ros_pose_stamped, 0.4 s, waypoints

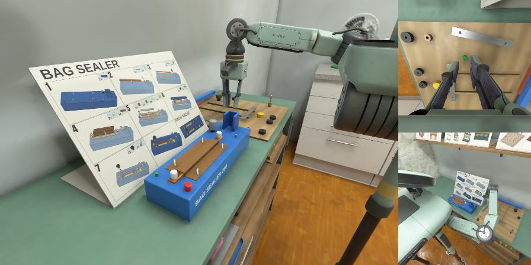R 594 -237 83, -1 0 -100, 100 0 -1, 25. Base. Camera 323 460 323, 46 -77 -45, -86 -51 0
pose: {position: {x: 0.5938, y: -0.2371, z: 0.0829}, orientation: {x: -0.709, y: -0.706, z: 0.000, w: 0.003}}
gripper: {position: 0.0245}
base: {forward: 0.0000, left: 0.0000, turn_left: 0.000}

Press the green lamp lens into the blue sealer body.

pose: {position: {x: 0.5946, y: -0.2373, z: 0.0606}, orientation: {x: -0.709, y: -0.705, z: 0.001, w: 0.000}}
